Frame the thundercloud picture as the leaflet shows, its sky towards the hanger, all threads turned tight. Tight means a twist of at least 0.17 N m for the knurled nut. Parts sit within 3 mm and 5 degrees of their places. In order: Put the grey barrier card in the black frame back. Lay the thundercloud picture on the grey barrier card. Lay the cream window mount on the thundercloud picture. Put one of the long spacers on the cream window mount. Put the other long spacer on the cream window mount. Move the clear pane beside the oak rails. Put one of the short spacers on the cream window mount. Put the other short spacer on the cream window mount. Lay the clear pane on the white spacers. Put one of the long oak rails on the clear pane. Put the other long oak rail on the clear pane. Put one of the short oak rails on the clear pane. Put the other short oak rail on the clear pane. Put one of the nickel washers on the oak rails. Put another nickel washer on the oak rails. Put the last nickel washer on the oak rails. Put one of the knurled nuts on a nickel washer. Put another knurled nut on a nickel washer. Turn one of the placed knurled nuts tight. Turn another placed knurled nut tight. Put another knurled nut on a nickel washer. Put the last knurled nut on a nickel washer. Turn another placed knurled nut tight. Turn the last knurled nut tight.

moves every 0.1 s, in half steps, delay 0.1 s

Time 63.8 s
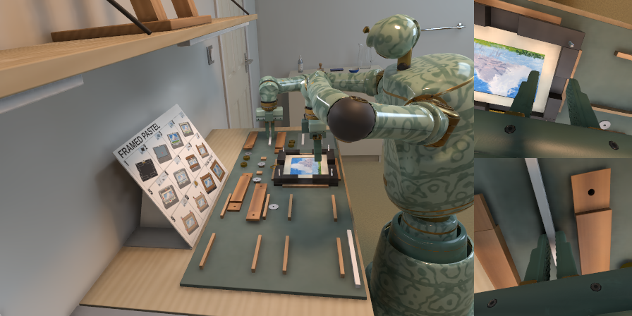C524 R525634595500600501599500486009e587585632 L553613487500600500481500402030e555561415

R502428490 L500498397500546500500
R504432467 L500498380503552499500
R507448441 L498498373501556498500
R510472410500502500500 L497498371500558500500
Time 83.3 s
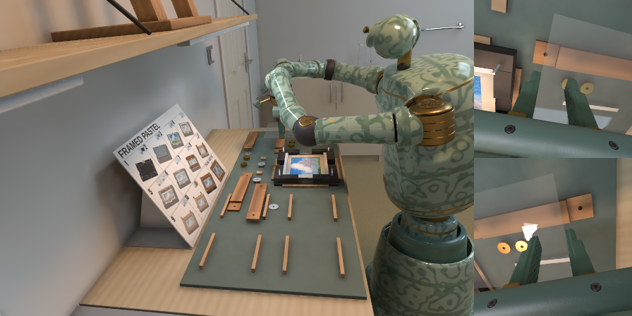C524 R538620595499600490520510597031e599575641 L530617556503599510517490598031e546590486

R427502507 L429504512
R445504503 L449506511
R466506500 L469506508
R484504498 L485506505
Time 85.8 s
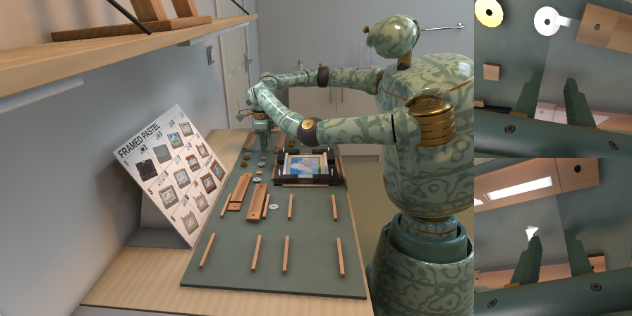C524 R523632598497599488521512597030e590581635 L514629558500600509519491598030e550594493

R502474505 L499472491
R505454504500498500500 L498452489
R508438501502494501500 L497438480498500499500
R520442492502478501500 L493442455496500500500
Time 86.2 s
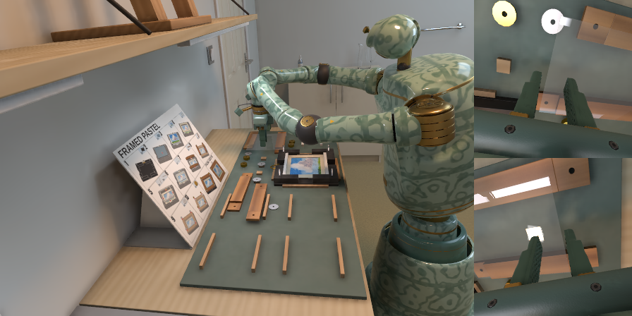C524 R524625599497599488520512597030e591578635 L514622555500600509519491598030e549591492

R535456481504458500488 L489456426494500500500
R548476469507438498500 L483474402492500499500e468476413
R558490458508422501500 L482486393489502500500e471474406
R564498453508414501500 L488492412490502498500e483480425
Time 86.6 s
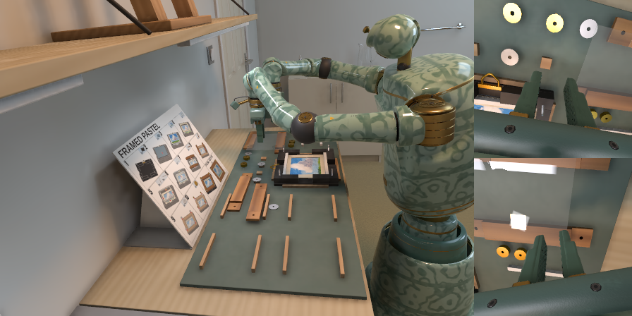C524 R532617594500600491484509598018e592572636 L511613539500600504519496598030e544585480

R564500453508412501500 L494496442e490482452
R564500455507412503500 L495498473496500499500e496484475
R564500455507412505500 L499500491
R561500457505416504500
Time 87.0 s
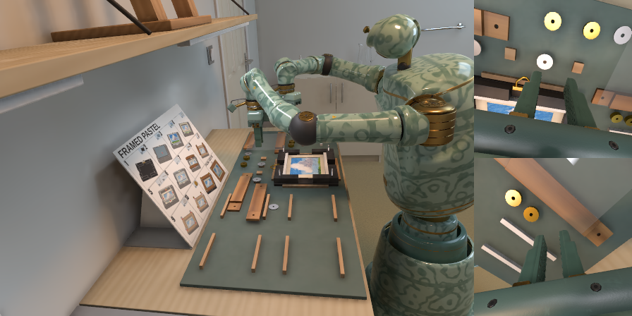C524 R545617584503600497426504568018e594568636 L510613528500600500520500598030e541581468

R554500458503424503500
R542500467503442503500
R527500480501462503500
R514500490500482500500
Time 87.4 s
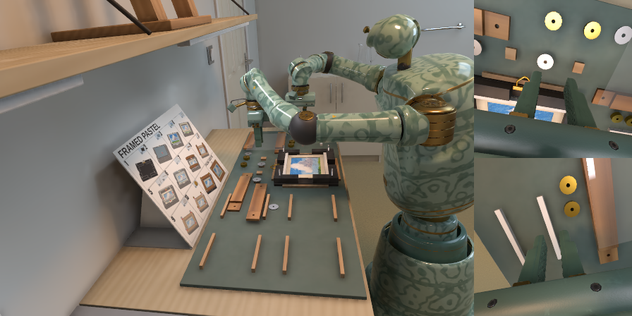C524 R555617576500600501403500524018e594566636 L510613528500600500520500598030e541581468

hold
R501498498500500500500
R500498500
R502502501
R502518505
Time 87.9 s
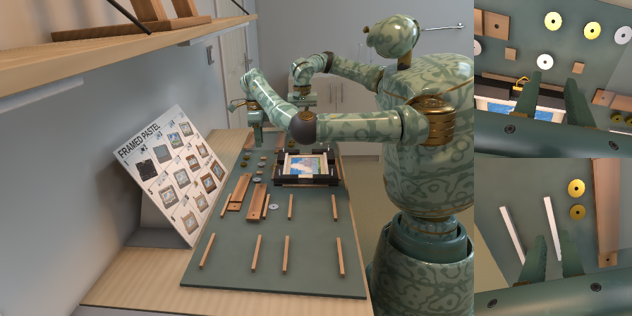C524 R556617575500600501402500519018e594565636 L510613528500600500520500598030e541581468

R503536510498502499500
R503554514
R501560513499504502500
R502552507
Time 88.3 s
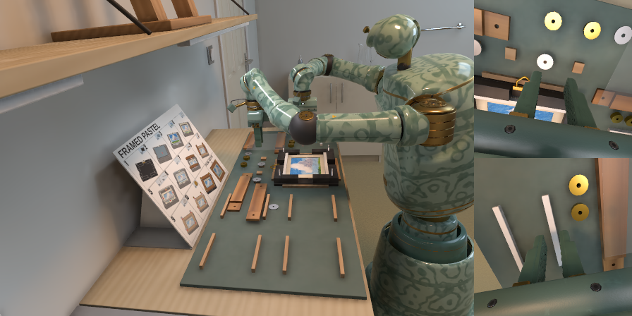C524 R556625577501600500402501519018e595570638 L510613528500600500520500598030e541581468

R501536503
R502524501
R500516500
hold
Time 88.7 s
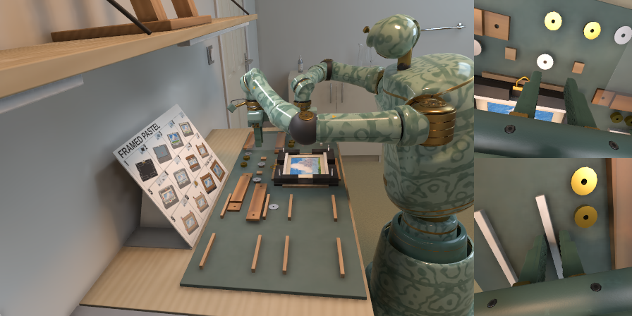C524 R557634579500600500402500521018e596575639 L510613528500600500520500598030e541581468

hold
R503498499500500500489
hold
hold
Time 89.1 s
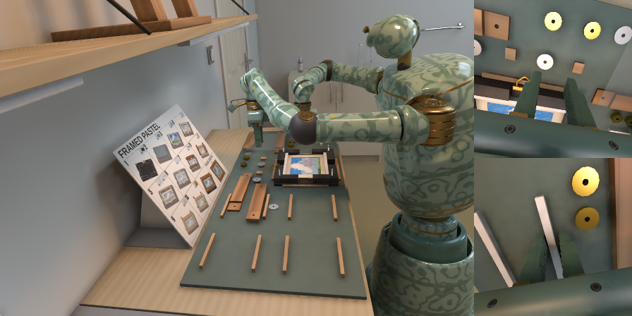C524 R557635579500600500402500521009e596575639 L510613528500600500520500598030e541581468

R500500500
R500500500500500500497
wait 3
R502484501
R503466499
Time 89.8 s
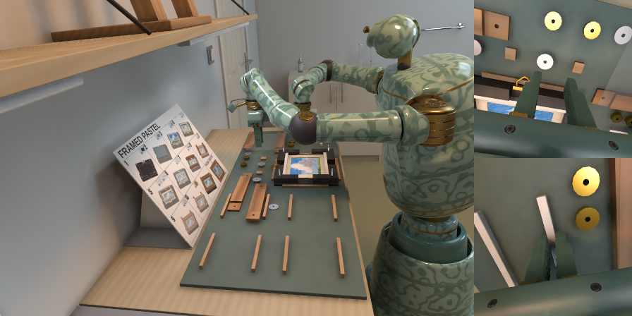C524 R557634579500600500402500521009e596575639 L510613528500600500520500598030e541581468

R501442496500502500500
R501426492499508502500
R498434478498528499500
R496452460498550499500
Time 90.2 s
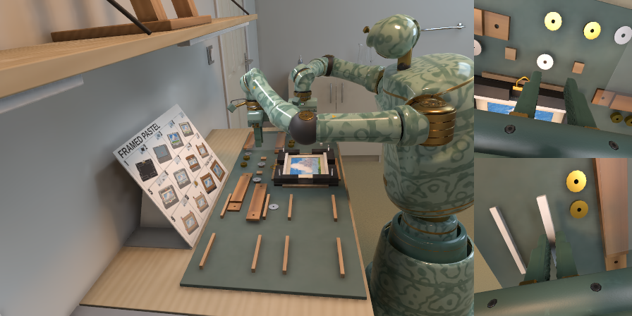C524 R556622577499600499403499526009e596569638 L510613528500600500520500598030e541581468

R491474443499572497500
R492492431499588497500
R489500426498592499500
R489500426498594499500
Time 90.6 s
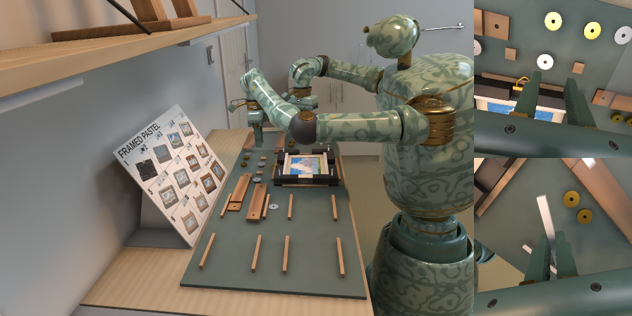C524 R554617564500600500432500574009e587568630 L510613528500600500520500598030e541581468

R489500426499596497500
R491500426498592499500
R492502431498578499500
R493508438498562499500
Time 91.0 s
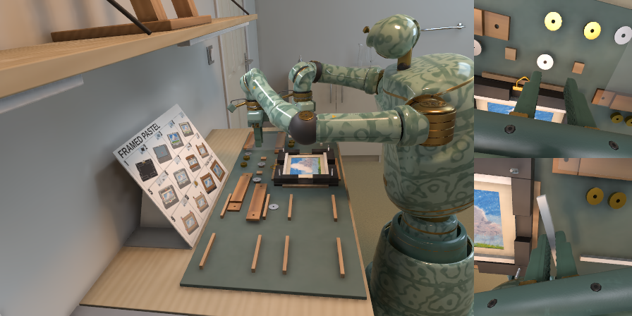C524 R551617548500600501495499600009e576571617 L510613528500600500520500598030e541581468

R493508455498538499500
R497508473498518499500
R498504489
R501500496
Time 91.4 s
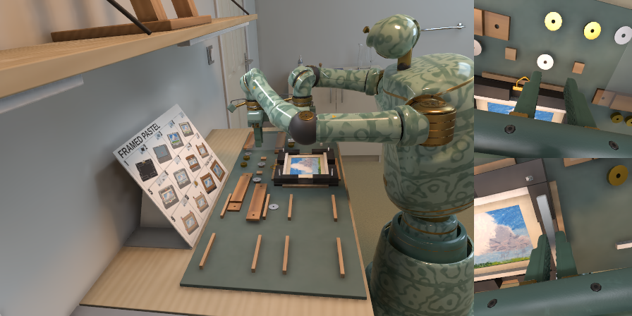C524 R550619540501600500519500598009e571574608 L510613528500600500520500598030e541581468

hold
hold
R499506491500500504500
R496516482504500508500
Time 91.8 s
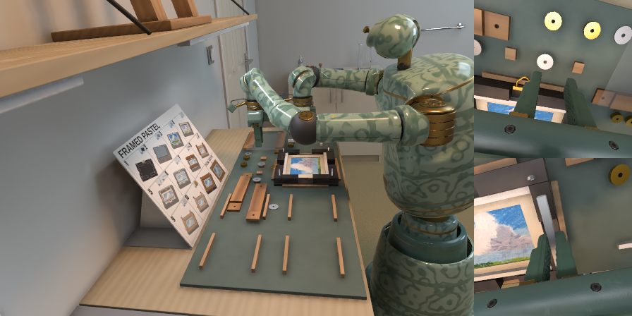C524 R550619540500600500519500598009e570574608 L510613528500600500520500598030e541581468

R495522474505502508500
R493524472504502508500
R495524479502502507500
R498522489502500505500
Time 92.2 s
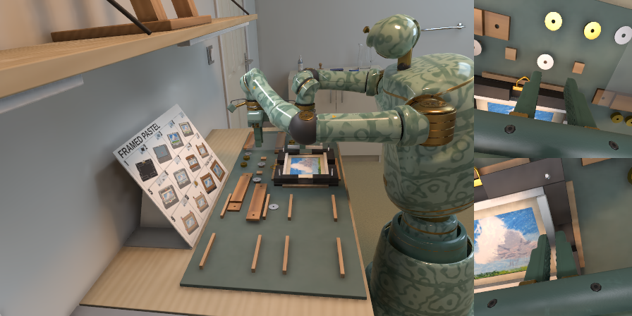C524 R548624534494600503520498598009e568576603 L510613528500600500520500598030e541581468

R502516494501500503500
R505510498
R506506500
R506504500499500497500
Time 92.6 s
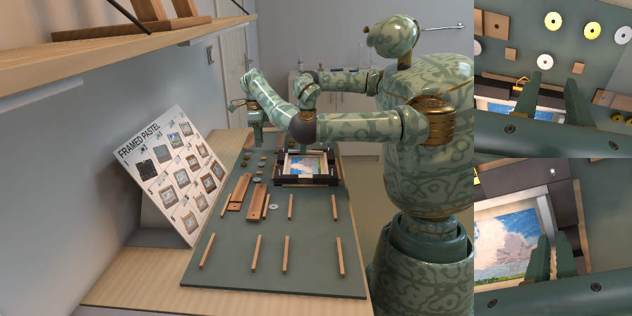C524 R549628533493600504520498598009e567578601 L510613528500600500520500598030e541581468

R504504500499500491500
R502506501498500489500
R501508503497500490500
R500508504498500493500
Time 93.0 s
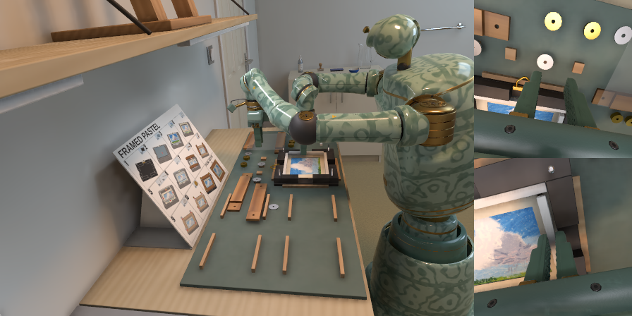C524 R549629533499600503520498598009e567579601 L510613528500600500520500598030e541581468

R500506504
R501506503
hold
hold
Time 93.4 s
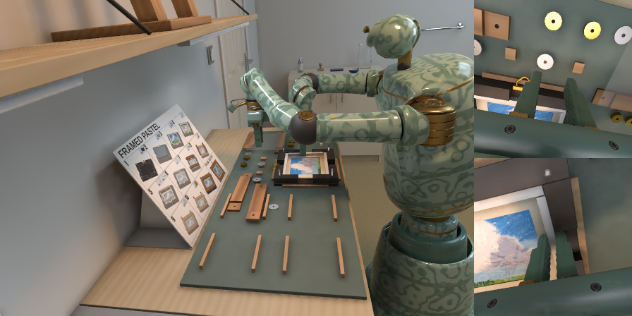C524 R549630534501600502520498598009e568580602 L510613528500600500520500598030e541581468

R502502501501500498510 L497498480
R502500501 L493498455
R500496500 L486500418
R500488500 L481498390e500496404
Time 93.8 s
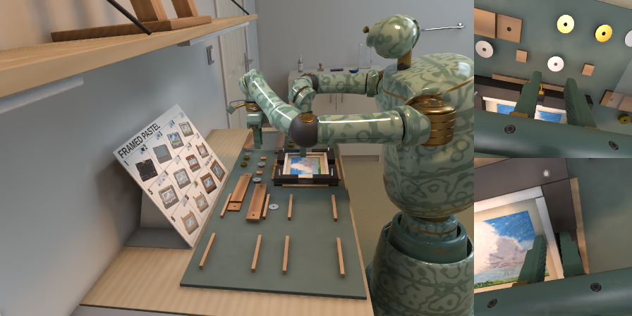C524 R549631534501600502520498598019e568581602 L508613522500600500520500598030e540581463

R503470499499500502500 L479498379500502500500e507494396
R504452501497496503500 L479498383e511500406
R510444512497484503500 L485500409e512506432
R519448529499466502500 L490498441
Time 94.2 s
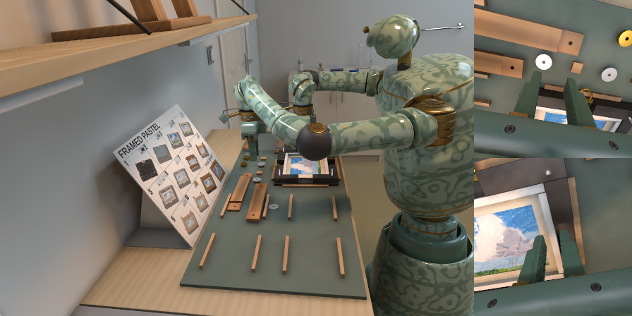C524 R549623535500600501517499598019e568577603 L504613497500600500520500598030e541581442

R531466548499444502500 L497498473
R542486565502424501500
R547496575502414501500
R549498576502410501500 L500498500
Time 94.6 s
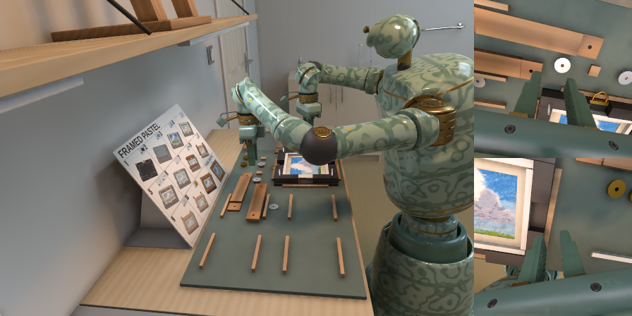C524 R556617546499600500472500596019e573570613 L503613491500600500521500598030e543582436

R551498576502408501500
R549498576504408500500
R547500573504412500500
R545500568503420499500
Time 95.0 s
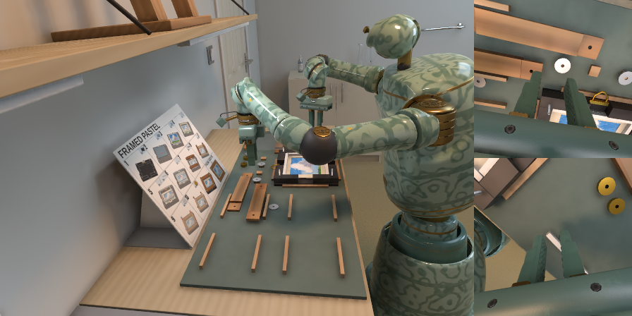C524 R567617562500600500418500557019e586567629 L503613491500600500520500598030e543582436

R534500551502438501500
R522500534502460501500
R509500516503480499500
hold
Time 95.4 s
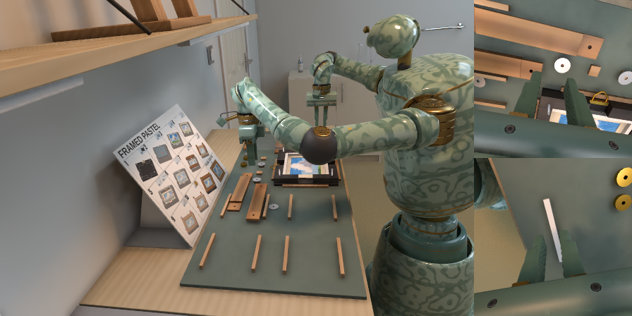C524 R574617572499600500402500519019e598566639 L503613491500600500520500598030e543582436

R502498501500500500500
hold
hold
R501518503500502500500
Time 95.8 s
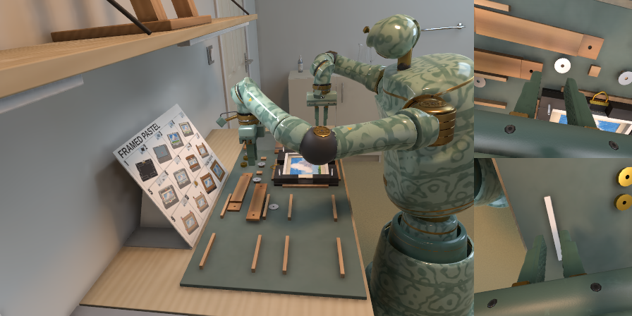C524 R574617572500600500402500518019e599566639 L503613491500600500520500598030e543582436

R501538509
R503554514500504500500
R503562514500504500500
R502554507
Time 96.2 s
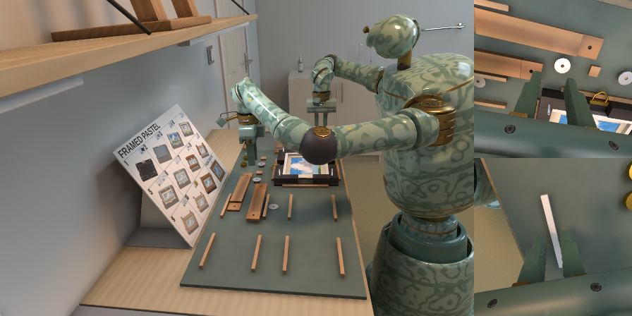C524 R574626574500600500402500520019e600570641 L503613491500600500520500598030e543582437

R501536503
R502524501
R502516501
R501508498
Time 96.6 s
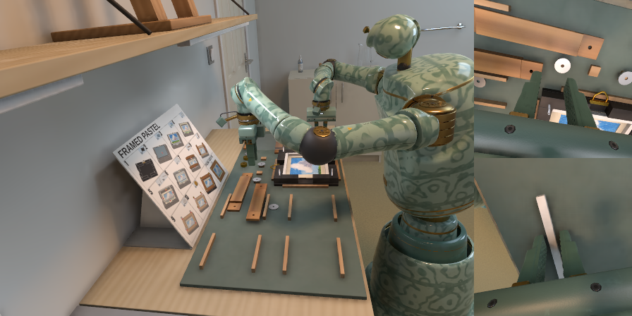C524 R574634575500600500402500521019e600575642 L503613491500600500520500598030e543582437

hold
hold
R502498501498500499488
hold
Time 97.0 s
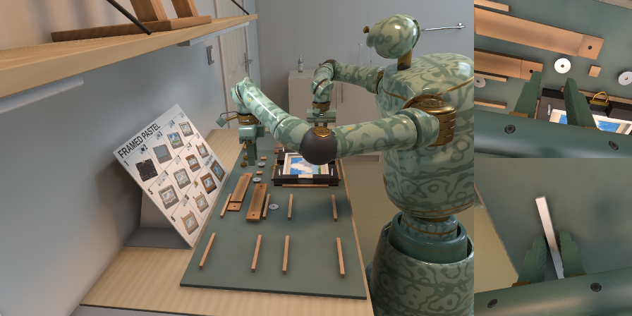C524 R574635575500600500402500521019e600576642 L503613491500600500520500598030e543582437

hold
hold
R500500500502500501497
hold
hold
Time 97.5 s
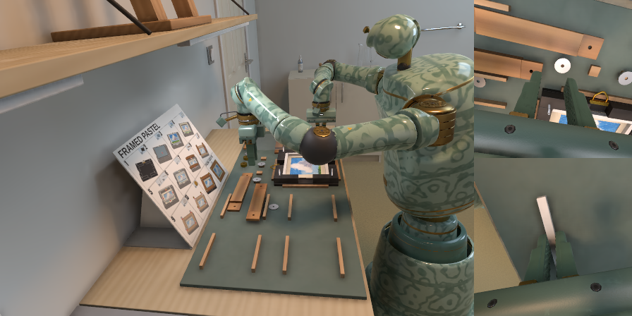C524 R574635575500600500402500521009e600576642 L503613491500600500520500598030e543582437

R502486501
R502468501
R501446498
R501430492500496500500
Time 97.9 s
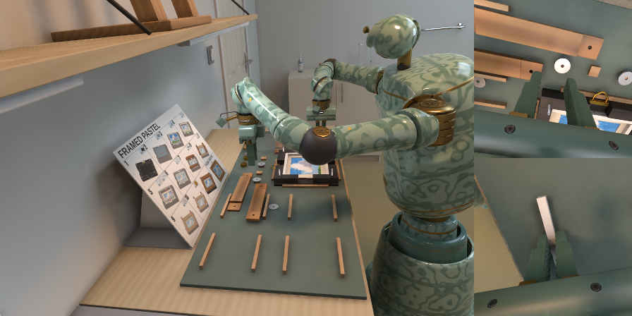C524 R574631575500600500402500521009e600574642 L503613491500600500520500598030e543582437

R493434472500484500500
R485450449501470498500
R474472422501452498500
R469490401500440500500
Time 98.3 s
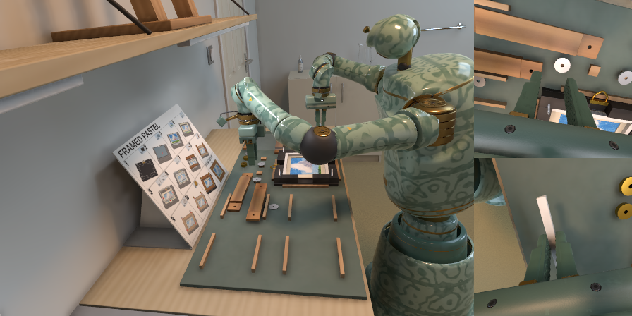C524 R572618569500600500400500509009e595566637 L503613491500600500520500598030e543582437

R465498389499434502500
R463500386499430502500
R464500384499430502500
R463500386499432502500
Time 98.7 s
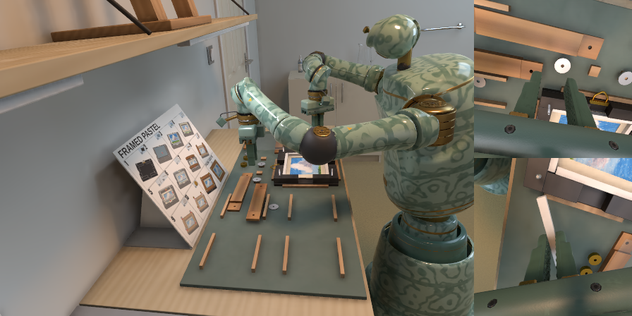C524 R564617547501600500408501461009e578562617 L503613491500600500520500598030e543582437

R462500385499430502500
R463500388499430502500
R463502386499430502500
R463502388499434502500
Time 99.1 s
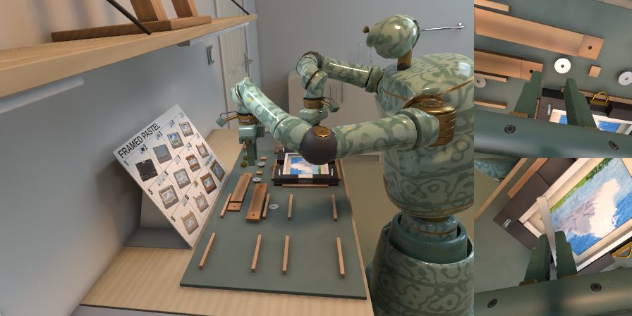C524 R555617522501600501439501421009e568558592 L503613491500600500520500598030e543582437

R465504399497444501500
R471508417497456503500
R482510446499474504500
R490508471499490502500
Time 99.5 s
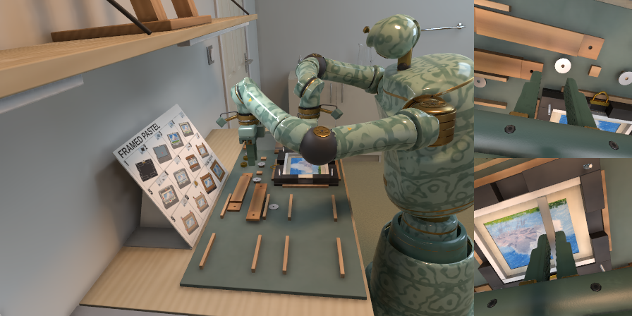C524 R548618501501600501477501403009e567558570 L503613491500600500520500598030e543582437

R494504487
hold
hold
hold
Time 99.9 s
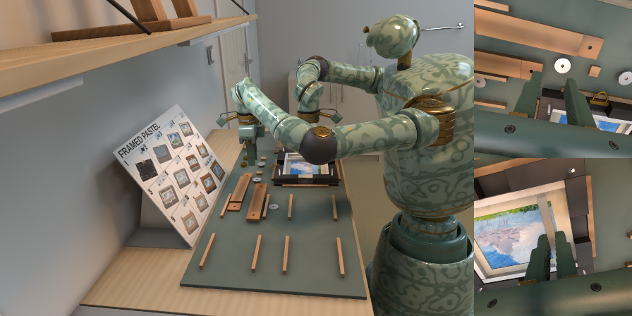C524 R546619497500600500481500402009e567559565 L503613491500600500520500598030e543582437

R500506494499500497500
R499514487498500493500
R497520480499502491500
R495524479499502491500
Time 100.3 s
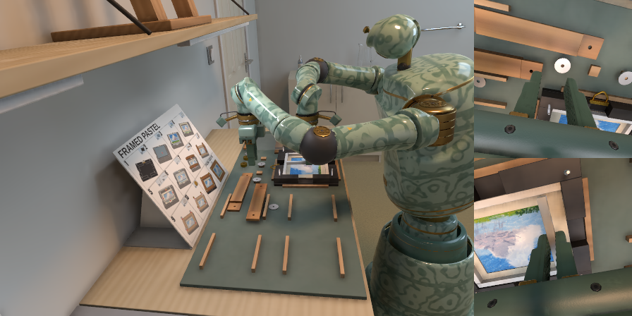C524 R546621495504600500481500402009e567561564 L503613491500600500520500598030e543582437

R497524484498502493500
R499520491 L502498501
R499516497499500497500
R497510501
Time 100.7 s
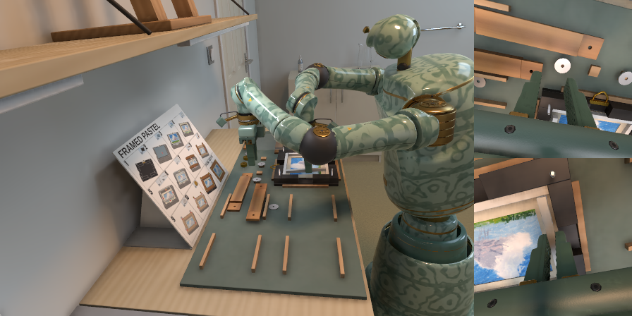C524 R545626492508600499480501402009e566565560 L503613491500600500520500598030e543582437

R495506502499500502500
R494504500500500504500
R498504499503500510500
R498506499501500513500
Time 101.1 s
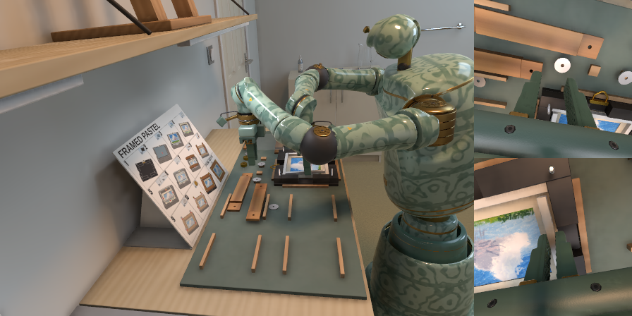C524 R545628492507600499480501402009e566566560 L503613491500600500520500598030e543582437

R498508499500500511500
R499510497502500507500
R500508496e500510496
R500506496
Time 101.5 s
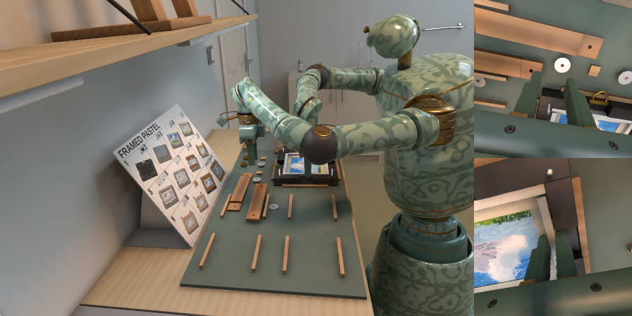C524 R544630492500600501480501402009e566566560 L503613491500600500520500598030e543582437

hold
R501502498
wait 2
R501502498499500502510
hold
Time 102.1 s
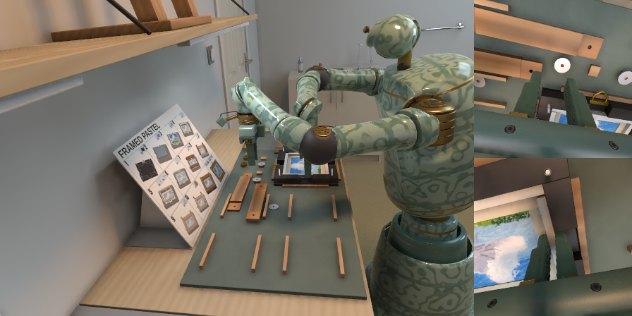C524 R544630491500600501480501402009e566567559 L503613491500600500520500598030e543582437

hold
R502498501500500500500
R502496501
R500494500
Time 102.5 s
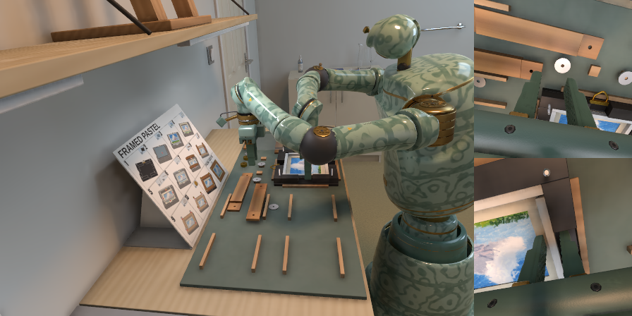C524 R544630491500600501480501402019e566567559 L503613491500600500520500598030e543582436

R503484499
R503464499
R499448508500506500500
R495444524500518500500
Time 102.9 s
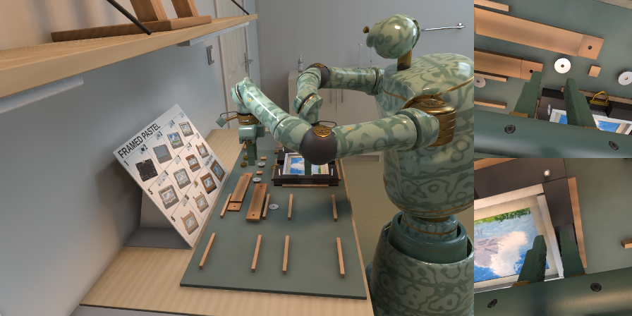C524 R544625491500600500479500402019e567565559 L503613491500600500520500598030e543582436

R489454547500536500500
R481470574501560498500
R476488593501576498511
R474496604501584496500
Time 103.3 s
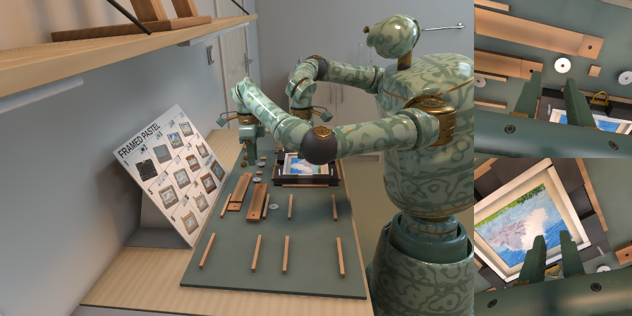C524 R541617504500600500447501415019e567559568 L503613491500600500520500598030e543582437

R474498605501586496500
R473498607501588496500e506510588
R473498607501586496500e509516584 L502498511
R473498607502586494500 L504500529503500499500
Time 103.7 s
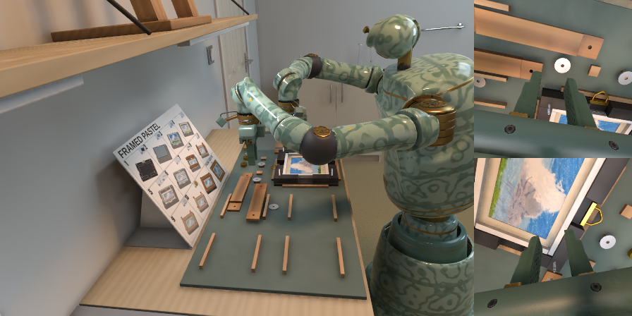C524 R536617527503600500406503465030e567560588 L503613491500600500520500598030e543582436

R474500605500586496500 L506500560
R472498605500588496500 L507502595504500500500
R473498607500588496500 L508502621504498500500
R471498607500586496500 L509502629506498500500
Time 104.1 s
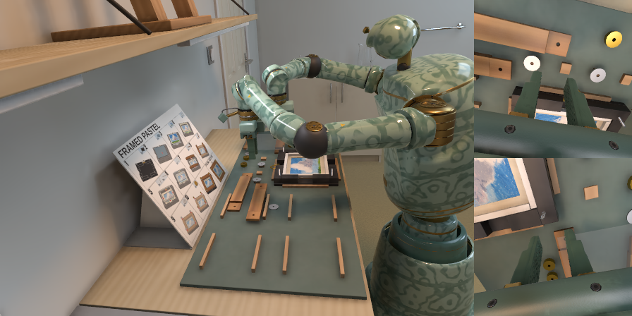C524 R530617550506600498404506529030e571563605 L504613507501600502521497598030e541581446

R471498607499586497500 L511502636506498500500
R472498605497588497500 L511502636506498500500
R472498605496586499500 L511502632508500501500
R470498604496586499500 L510502628508500501500
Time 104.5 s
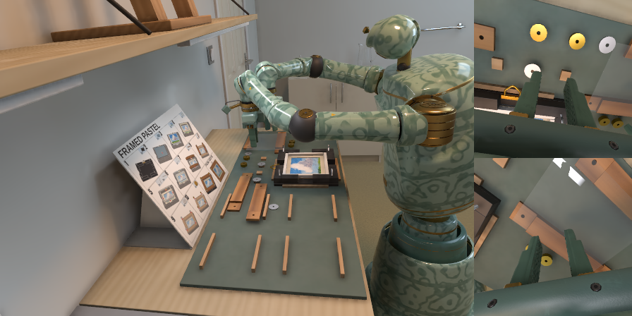C524 R524617573505600493443509582030e578566619 L506614536502600506519493598030e541580472

R471498602496584499500 L507500607506498502500
R472498598498582499500 L506500577504498501500
R476498583498568499500 L504500542
R484498556498548499500 L501498515
